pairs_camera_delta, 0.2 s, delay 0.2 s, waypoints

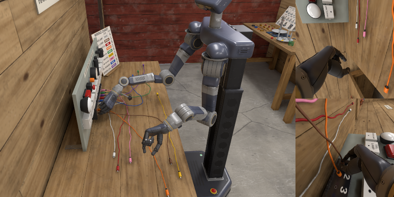R -296 86 1503, -75 59 31, 5 52 -86, 3, tips 16 34 124, 16 58 125, 7 45 63, -10 43 57, -22 42 51. L 6 240 1071, -28 92 -27, 93 19 -31, 13, tips 15 -27 124, 15 -67 125, 7 -44 74, -10 -40 66, -21 -39 60. Base. Camera 1733, 0 -85 -52

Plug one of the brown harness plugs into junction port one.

R: position x=-5 y=-1 z=+1 rotation rx=+0.0 ry=+0.0 rz=+0.3 grip=-3 thumb thumb_x=+0 thumb_y=+13 thumb_z=-4 index index_x=+2 index_y=-14 index_z=-6 middle middle_x=-1 middle_y=+0 middle_z=+0 ring ring_x=+0 ring_y=+0 ring_z=+0 little little_x=+0 little_y=+0 little_z=+0 | L: position x=+0 y=+0 z=+0 rotation rx=-0.3 ry=+0.4 rz=+0.2 grip=+1 thumb thumb_x=+0 thumb_y=+1 thumb_z=+0 index index_x=+0 index_y=+0 index_z=+0 middle middle_x=+0 middle_y=+0 middle_z=-1 ring ring_x=+0 ring_y=+0 ring_z=-1 little little_x=+1 little_y=+0 little_z=+0 | base forward=+0 left=+0 turn_left=+0.0
